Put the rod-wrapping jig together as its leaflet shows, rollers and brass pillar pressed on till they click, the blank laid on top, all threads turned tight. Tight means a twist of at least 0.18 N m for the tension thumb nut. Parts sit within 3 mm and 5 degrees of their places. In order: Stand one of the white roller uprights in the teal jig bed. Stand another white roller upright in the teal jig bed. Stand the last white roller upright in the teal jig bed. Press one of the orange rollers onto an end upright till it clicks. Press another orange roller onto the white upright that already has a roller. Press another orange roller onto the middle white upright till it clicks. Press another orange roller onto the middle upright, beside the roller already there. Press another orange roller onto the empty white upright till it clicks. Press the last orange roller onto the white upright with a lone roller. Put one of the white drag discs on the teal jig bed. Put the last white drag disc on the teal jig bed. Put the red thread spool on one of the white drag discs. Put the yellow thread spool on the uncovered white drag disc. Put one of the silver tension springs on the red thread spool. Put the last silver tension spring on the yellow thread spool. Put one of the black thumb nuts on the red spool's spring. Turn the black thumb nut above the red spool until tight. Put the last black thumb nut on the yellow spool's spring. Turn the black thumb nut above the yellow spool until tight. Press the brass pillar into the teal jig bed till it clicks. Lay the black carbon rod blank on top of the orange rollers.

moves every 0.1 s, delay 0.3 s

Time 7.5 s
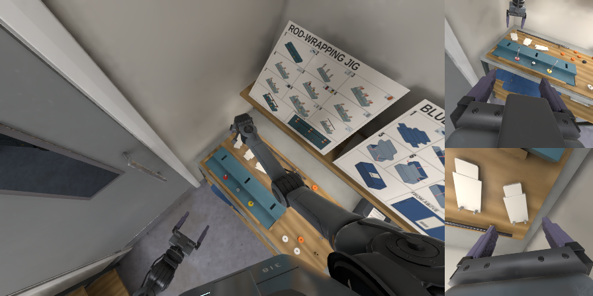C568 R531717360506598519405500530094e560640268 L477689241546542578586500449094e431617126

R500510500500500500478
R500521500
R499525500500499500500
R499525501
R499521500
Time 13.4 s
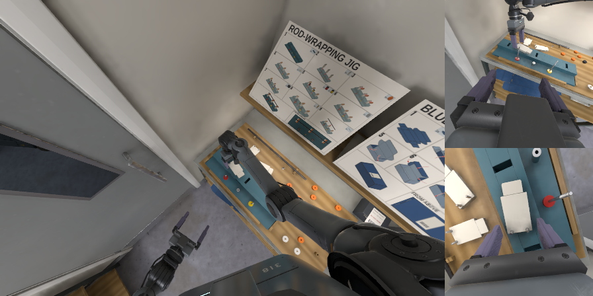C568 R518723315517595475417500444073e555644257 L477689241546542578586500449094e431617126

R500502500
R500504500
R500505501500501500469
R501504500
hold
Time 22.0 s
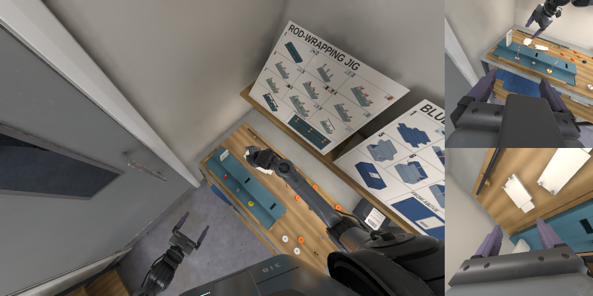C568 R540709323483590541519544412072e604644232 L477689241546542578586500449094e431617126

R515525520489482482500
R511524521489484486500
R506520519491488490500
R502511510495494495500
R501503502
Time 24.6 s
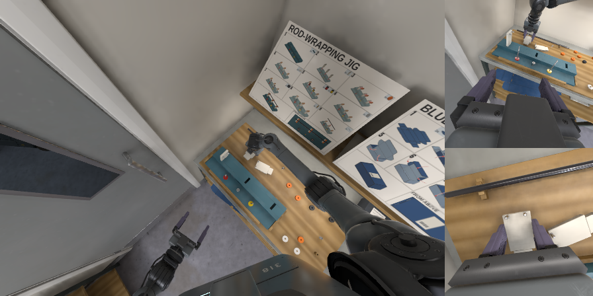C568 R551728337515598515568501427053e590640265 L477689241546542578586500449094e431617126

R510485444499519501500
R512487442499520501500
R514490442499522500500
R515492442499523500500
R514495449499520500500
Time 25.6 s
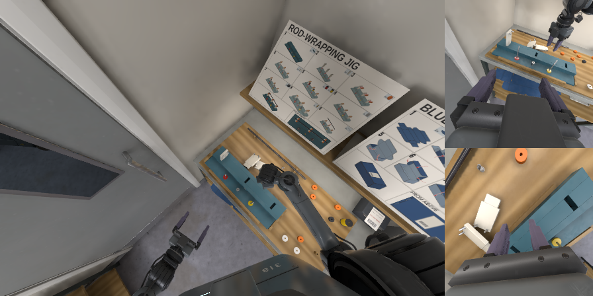C569 R558720287518598502514500401042e592649213 L474693241547542578586500448094e427620127

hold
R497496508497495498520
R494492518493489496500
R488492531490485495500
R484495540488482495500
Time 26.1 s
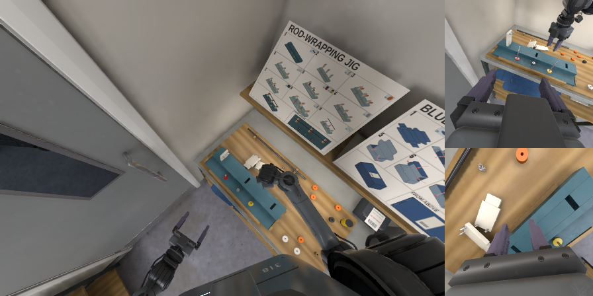C568 R561716288519598502516499401042e597645214 L477689241546542578586500449094e431617126

R483499546487481495500
R483503548486481495500
R482507546486481496500
R483509542486483497500
R489512531488486498500
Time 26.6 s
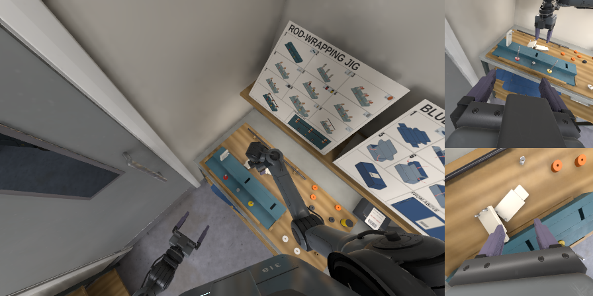C568 R553714308529595489545476414062e577650235 L477689241546542578586500449094e431617126

R494514519492489499500
R498510507496495500500
R500503501499499500500
hold
hold
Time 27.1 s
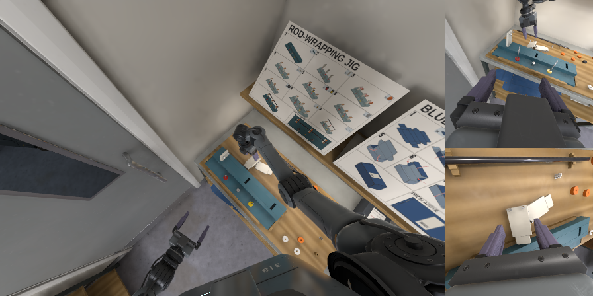C568 R546720325538590478564457436062e567641267 L477689241546542578586500449094e431617126

R503509496500500501500
R506518492499500501500
R507519491
R504515493
R503511495
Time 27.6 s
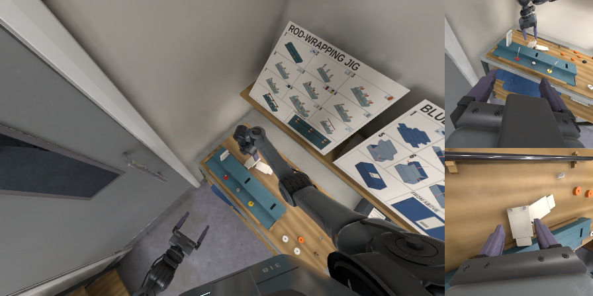C568 R547722325538590478564458436062e567640269 L477689241546542578586500449094e431617126

R503509495500500501480
R502505497
R501502499
hold
hold
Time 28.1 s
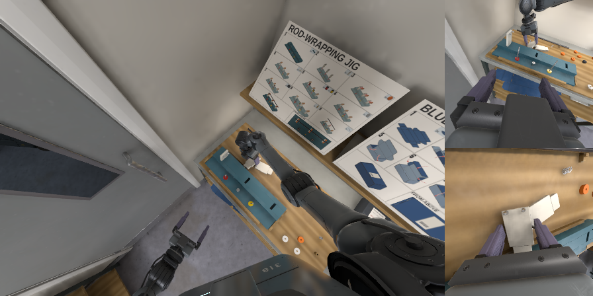C568 R549730321537590477564457437062e569640269 L477689241546542578586500449094e431617126

hold
R499498500
R499489500
R500479498501501500500
R502473490505508499500
R505472480510516498500
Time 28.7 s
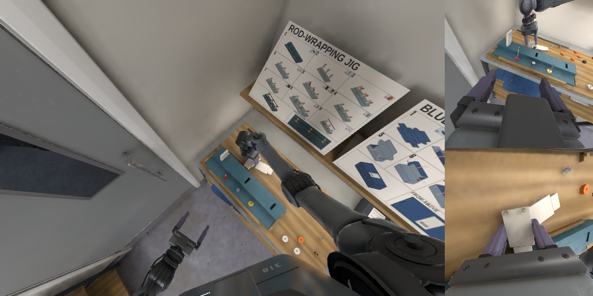C568 R549729321537590477565458437054e569640268 L477689241546542578586500449094e431617126

R508476467513521498500
R509482458514523498500
R510489453513524499500
R509494452513525500500
R509499452513525501500
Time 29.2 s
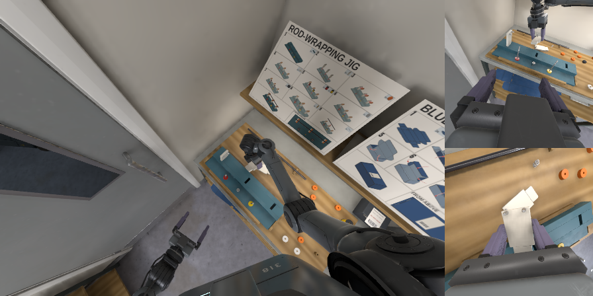C568 R552715310533593484545469416053e571648248 L477689241546542578586500449094e431617126

R509503452513524502500
R509508454513524502500
R508513459512524502500
R506518471509521503500
R504519482507516503500
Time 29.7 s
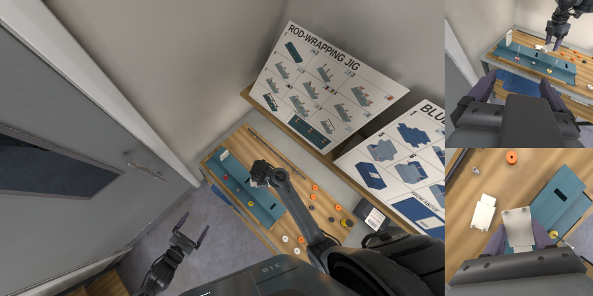C568 R557714284526596495501494400053e587648217 L477689241546542578586500449094e431617126

R501512491504509502500
R501504497
hold
R500500501500500500500
hold
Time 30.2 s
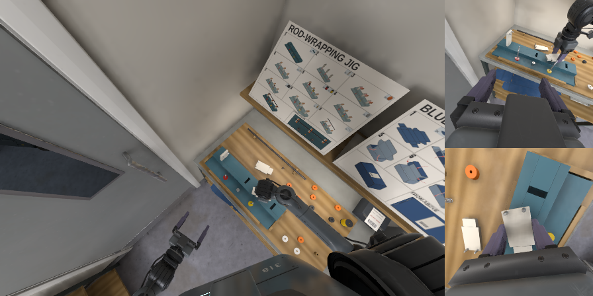C568 R560722272522598501473507404053e608640212 L477689241546542578586500449094e431617126

R500499500
R499502501498500501500
R499507501495500502500
R500509499495500502500
R500508499497500501500
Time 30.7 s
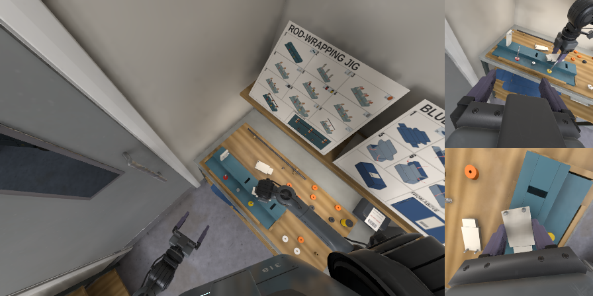C568 R560722272522598500472507404054e608640212 L477689241546542578586500449094e431617126

R501505500
hold
hold
R500502499499500500516
hold
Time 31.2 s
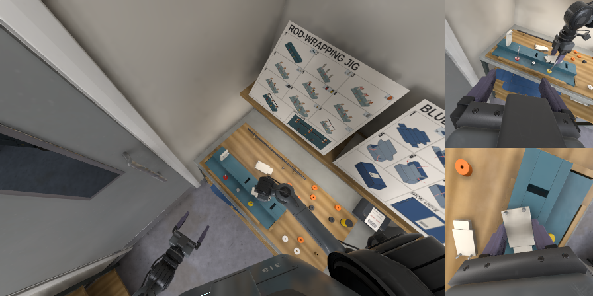C568 R560725272519598495472500404054e601643209 L477689241546542578586500449094e431617126

hold
hold
R500498501500500501491
R499489501502500506500
R498481500504500513500
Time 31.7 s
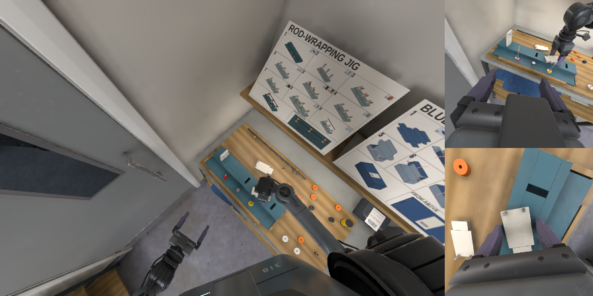C568 R560726272519598494472500404069e601643209 L477689241546542578586500449094e431617126

R498482500505500518500
R497486501507500521500
R498491502506500519500
R499496501505500515500
R498498501504500513500
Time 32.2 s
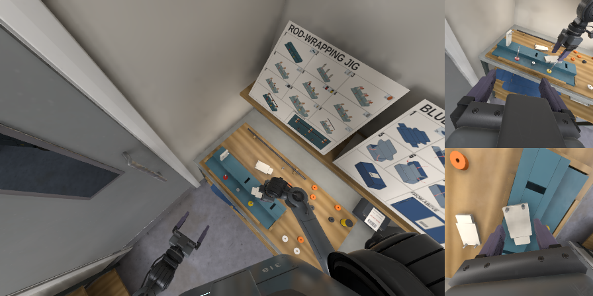C569 R555723271497600500472499404061e588645195 L474693241547542578586500448094e427620126

R500499500503500511500e494502503
R498500501504500511500e510501503
R498501501504500512500e520499501
R499503500504500514500e525498502
R499505501504500515500e525498502
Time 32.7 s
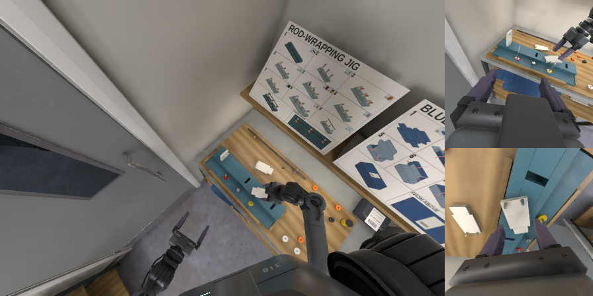C568 R557717273469595509472500404061e574641190 L477689241546542578586500449094e431617126

R499510501504500515500e518500505
R498513500504500515500e515500506
R498509500503500510500e511500504
hold
hold
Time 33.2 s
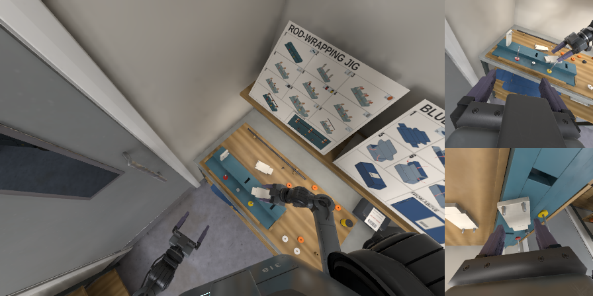C568 R556720273445582516473500404061e586641192 L477689241546542578586500449094e431617126

hold
R501502500
R501504500
R500505500
R500505500500500500481
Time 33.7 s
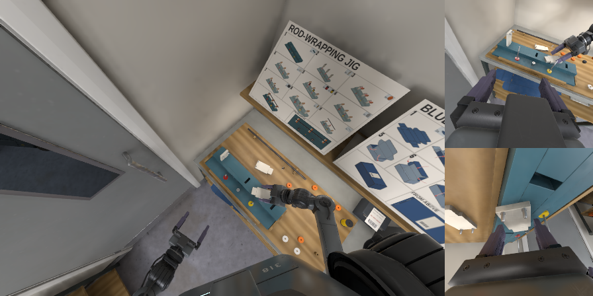C568 R556722273440578517472500404061e588641193 L477689241546542578586500449094e431617126

R500504500
hold
hold
hold
hold
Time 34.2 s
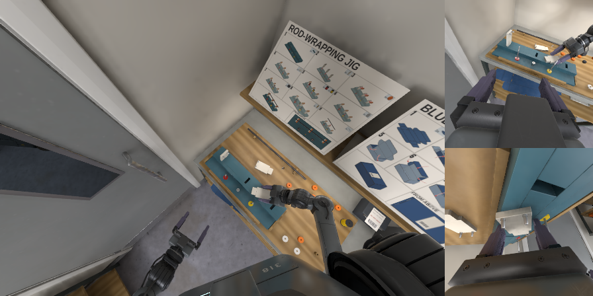C568 R556724273440578517472500404054e588641194 L477689241546542578586500449094e431617126

R500498500
R500489500
R500480501502498499500e510494493
R499480502509491497500e518491491
R498484503515485496500
R496487503518482495500
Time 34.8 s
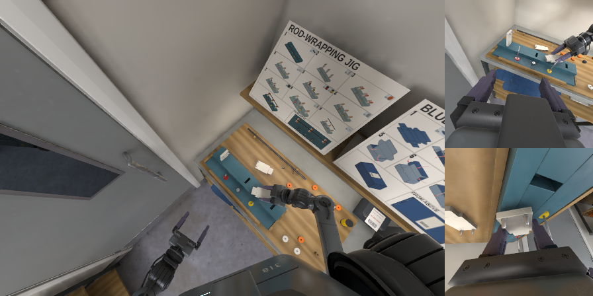C568 R556721273441579517473501404053e589641193 L477689241546542578586500449094e431617126

R494489504519481494500
R494492506519481493500
R494493507518481493500
R494493507518481493500
R493494507519481492500
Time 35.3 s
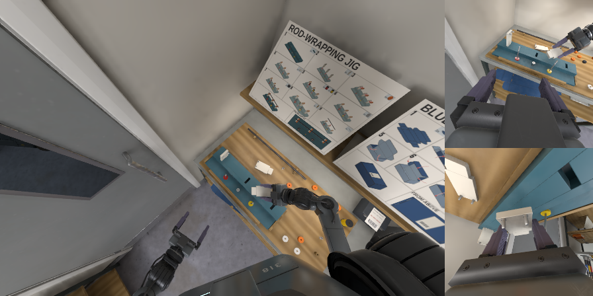C568 R554713275442578523504531405053e595637188 L477689241546542578586500449094e431617126

R493495507519481492500e501497497
R493495507518481491500
R493496507518481491500
R493496507518481491500
R492496507518482491500
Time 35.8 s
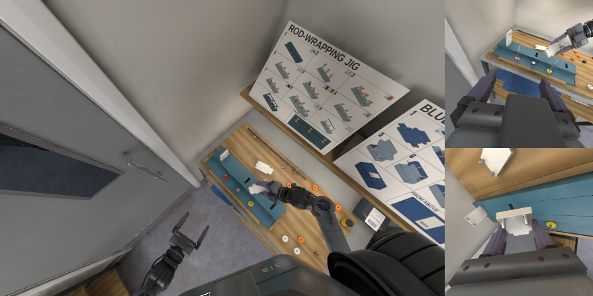C568 R550710279444577530543558430053e598635187 L477689241546542578586500449094e431617126

R493497508518482490500
R493497508518481489500
R493497507517481489500e504500502
R493498507517482489500
R493498507517482489500
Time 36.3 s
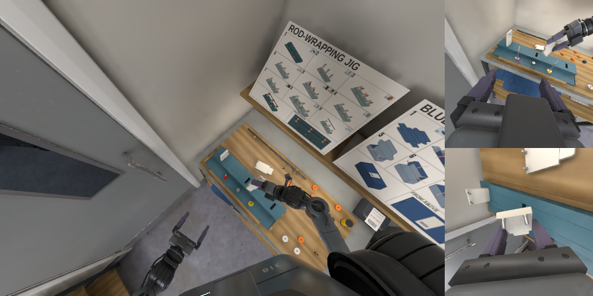C568 R546708283446576536572564473053e601634187 L477689241546542578586500449094e431617126

R493498507517481489500
R493499507517481488500
R493500507517482488500
R494500506517482488500e504500504
R495501505515484488500
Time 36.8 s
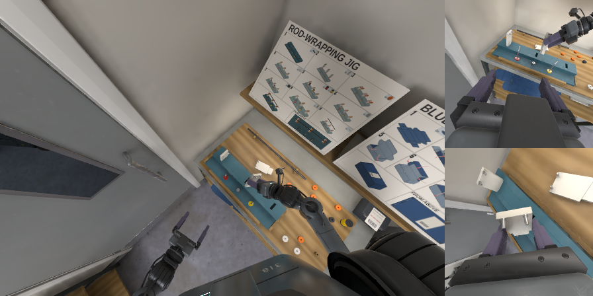C568 R543707286448575541585550517053e605633189 L477689241546542578586500449094e431617126

R495501505514485489500
R496501504512487490500e513498510
R498502502510490492500e518496513
R499502501508491493500e519495515
R499502501506492494500e518496516
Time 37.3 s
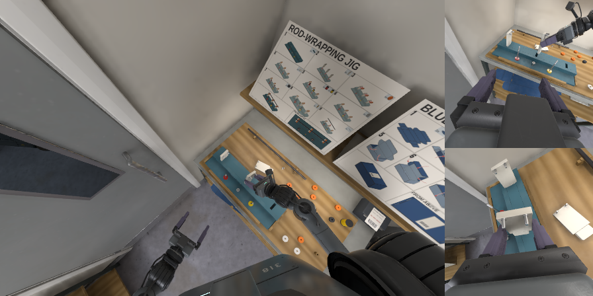C568 R539708290451573548580516558053e608633192 L477689241546542578586500449094e431617126

R499501501504496497500e514497513
R500500500502498499500
hold
R500500500
hold
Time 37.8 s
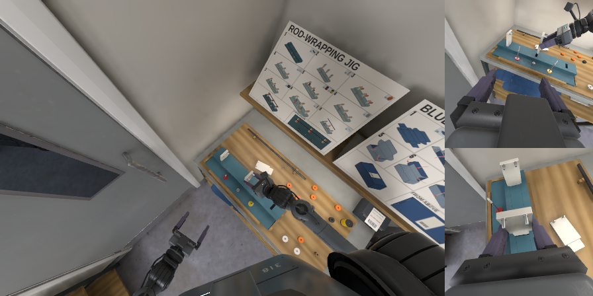C568 R538709291452572550572501569053e617631200 L477689241546542578586500449094e431617126

hold
R500507500e505500509
R499513500500500499500e508501516
R500513500e506501514
R500510500e504501511
R498506502e502501510
R498504503500500500500e502501510
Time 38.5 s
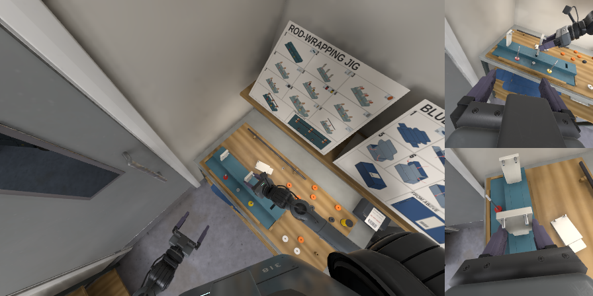C568 R538711290452572550572500570053e620631204 L477689241546542578586500449094e431617126

R500502500503500503500e507497508
R502502498506500506500e510495506
R502505498506500506500e507496505
R502508497505500505500e503499504
R502510498503500503500e500501505
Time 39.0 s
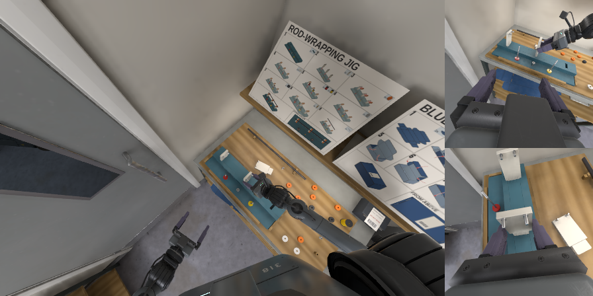C569 R535719290451571551573500569053e618635208 L474693241547542578586500448094e427621126

R501511499502500501500e499502506
R501507499
hold
hold
R500503499499500499515
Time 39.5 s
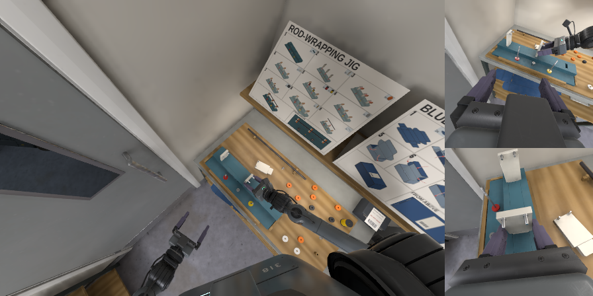C568 R539720290446562556572500569053e624630212 L477689241546542578586500449094e431617126

hold
hold
hold
R501499500
R505493496
R508486492
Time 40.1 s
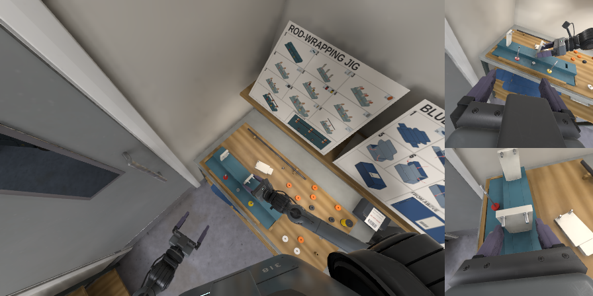C568 R539720290446562556572500570068e624631212 L477689241546542578586500449094e431617126

R510480489
R510477489500500500504
R508477489499501501500
R506478490497503502500
R502483491492508503500
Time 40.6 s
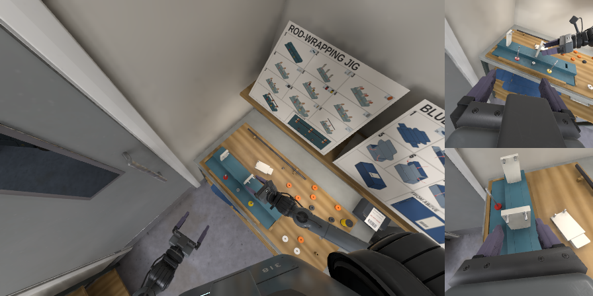C568 R543713286446563556572500570068e628626211 L477689241546542578586500449094e431617126

R498491491487511505500
R496496494487511505500
R498497497489510504500
R499497499491509503500
R500499501491509503500e496503495
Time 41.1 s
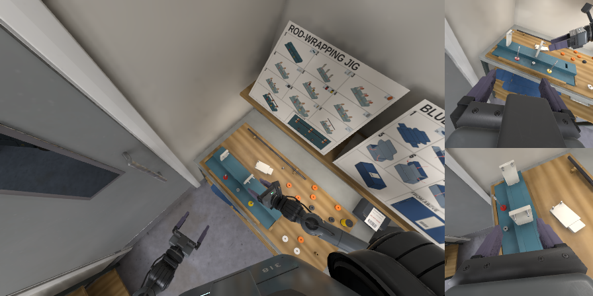C568 R544705281449568553580514559072e634619207 L477689241546542578586500449094e431617126

R501499502491509503500
R501499502491510503500
R502499504488513504500
R502499507485516505500
R503500509484519504500
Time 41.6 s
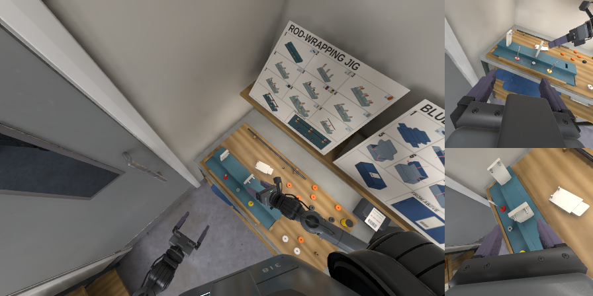C568 R544704281454574549587528540072e632620205 L477689241546542578586500449094e431617126

R504501510484521504500
R504501511484522504500e486515503
R505502512484522503500e483517504
R505503513484523503500e480518506
R505504514485524503500e477520507
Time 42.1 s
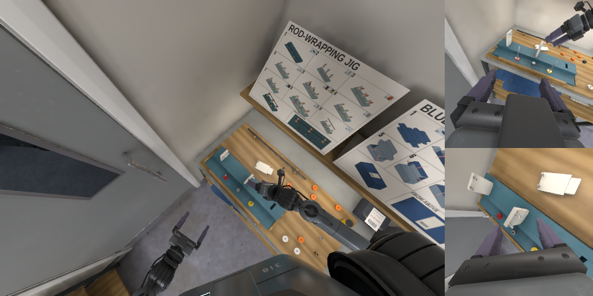C568 R546704285463584541591541498072e629624206 L477689241546542578586500449094e431617126

R506504515486524502500e472523507
R506505515487524501500e466524508
R506505515487525500500
R506506515488525500500
R506507516489525499500
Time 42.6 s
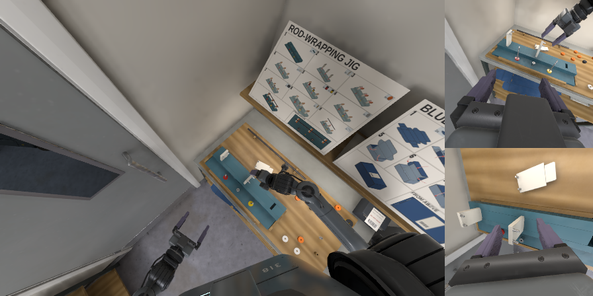C568 R549705292474592531579538452072e617634209 L477689241546542578586500449094e431617126

R507508516489526498500
R506509516489526498500
R505510516490526497500
R506511515491526496500
R507512515492526496500
